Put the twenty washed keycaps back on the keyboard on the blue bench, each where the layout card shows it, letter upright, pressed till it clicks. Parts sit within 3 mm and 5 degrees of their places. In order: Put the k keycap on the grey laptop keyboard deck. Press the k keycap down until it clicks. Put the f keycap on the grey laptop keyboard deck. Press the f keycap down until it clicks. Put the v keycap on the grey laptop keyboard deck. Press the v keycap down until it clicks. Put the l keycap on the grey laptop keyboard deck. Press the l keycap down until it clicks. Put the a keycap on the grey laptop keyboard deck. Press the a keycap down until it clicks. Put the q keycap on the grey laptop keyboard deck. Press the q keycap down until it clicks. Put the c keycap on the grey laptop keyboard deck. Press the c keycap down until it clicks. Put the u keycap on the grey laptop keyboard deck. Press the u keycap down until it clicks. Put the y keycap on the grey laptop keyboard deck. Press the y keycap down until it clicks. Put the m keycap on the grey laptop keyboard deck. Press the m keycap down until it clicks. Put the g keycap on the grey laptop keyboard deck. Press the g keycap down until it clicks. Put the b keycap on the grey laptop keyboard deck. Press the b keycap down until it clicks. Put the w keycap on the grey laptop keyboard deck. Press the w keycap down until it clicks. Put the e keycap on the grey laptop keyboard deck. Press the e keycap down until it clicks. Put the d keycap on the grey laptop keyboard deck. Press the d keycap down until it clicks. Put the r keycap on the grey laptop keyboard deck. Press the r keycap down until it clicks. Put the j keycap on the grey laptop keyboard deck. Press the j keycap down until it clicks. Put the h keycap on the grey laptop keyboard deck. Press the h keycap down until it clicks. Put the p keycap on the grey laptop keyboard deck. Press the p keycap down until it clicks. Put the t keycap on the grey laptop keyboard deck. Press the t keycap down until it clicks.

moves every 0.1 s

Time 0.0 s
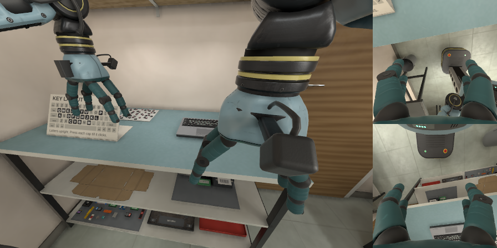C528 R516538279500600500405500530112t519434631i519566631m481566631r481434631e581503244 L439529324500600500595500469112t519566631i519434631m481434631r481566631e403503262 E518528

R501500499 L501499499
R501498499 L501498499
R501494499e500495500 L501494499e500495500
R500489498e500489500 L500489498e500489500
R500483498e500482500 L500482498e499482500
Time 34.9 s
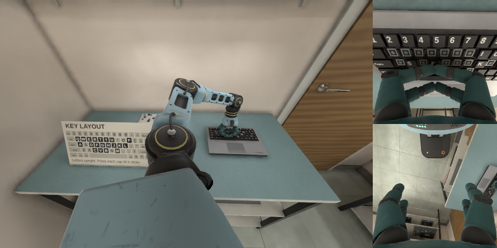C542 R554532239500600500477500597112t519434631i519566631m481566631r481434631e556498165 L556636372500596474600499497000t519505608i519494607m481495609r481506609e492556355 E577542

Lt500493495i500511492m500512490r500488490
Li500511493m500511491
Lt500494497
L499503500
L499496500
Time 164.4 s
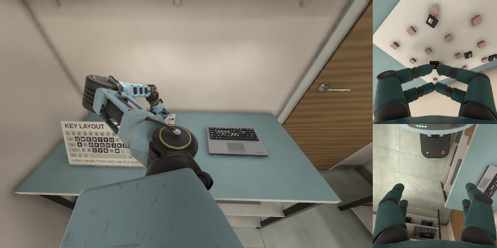C542 R554532238500600500477500597112t519434631i519566631m481566631r481434631e556497164 L454628409516596522419500559006t519510609i519489610m481493608r481507608e435543328 E577542

L557494479500563499500i500506496m500503498r500497498
L555498477500564499500
L553499476500564499500
L550499476500564499500e517512519
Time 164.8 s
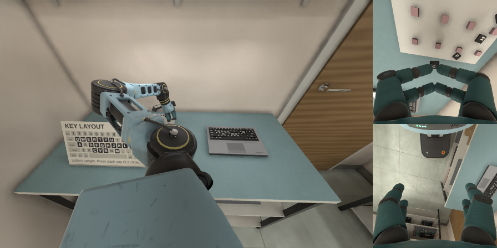C542 R554532238500600500477500597112t519434631i519566631m481566631r481434631e556497164 L476627401527596502493500600005t519510609i519489609m481494608r481506608e437547332 E577542

L549499476500564500500e521510521
L546499477500564500500e524510522
L544499478500563500500e528508524
L543499479499563500500e531506523
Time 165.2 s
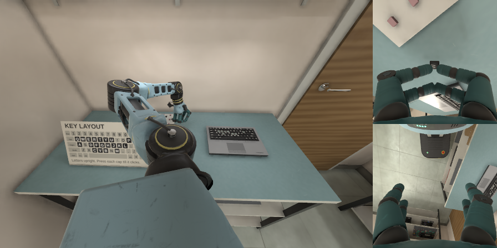C542 R554532238500600500477500597112t519434631i519566631m481566631r481434631e556497164 L491627394522596485558500582005t519510609i519489609m481494608r481506608e445550339 E577542

L542499481500563500500e534504523
L540499482500563499500e536503522
L539499484500563499500e537503520
L539499486500563500500e539504518
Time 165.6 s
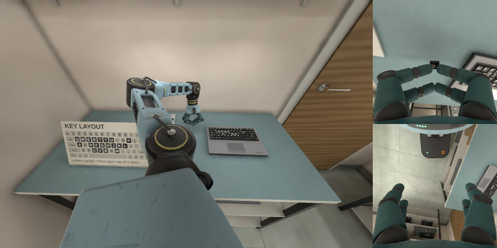C542 R554532238500600500477500597112t519434631i519566631m481566631r481434631e556497164 L507627386503596473600500509005t519510609i519489609m481494608r481506608e457551346 E577542

L540499489500563500500
L540499491500563500500
L540499492500563500500
L542499494500563500500
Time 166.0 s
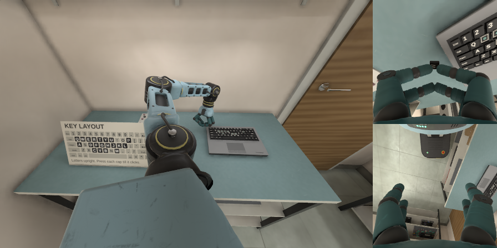C542 R554532238500600500477500597112t519434631i519566631m481566631r481434631e556497164 L521627384482596479577500437005t519510609i519489609m481494608r481506608e471552352 E577542

L543500495500562500500
L541502496500557500500
L536506497501549499500
L526509497501536499500
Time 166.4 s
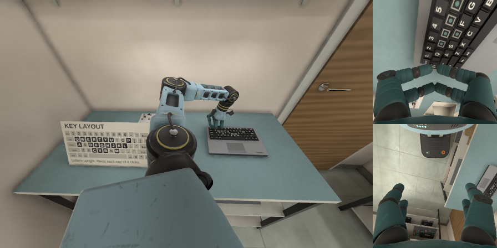C542 R554532238500600500477500597112t519434631i519566631m481566631r481434631e556497164 L535628383472596495518500402005t519510609i519489609m481494608r481506608e483554354 E577542

L516511498500523499500
L507510498500512500500
L503508499i500505496m500501499r500499499
L501505499t500498499i500504497m500499500r500501500
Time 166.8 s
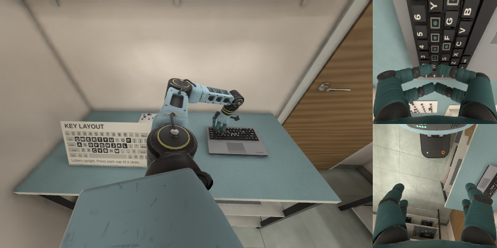C542 R553532238500600500477500597112t519434631i519566631m481566631r481434631e556497164 L539631383472596501496500400006t519510609i519489609m481494608r481506608e487555354 E577542

hold
hold
Lm500501500r500499500
hold
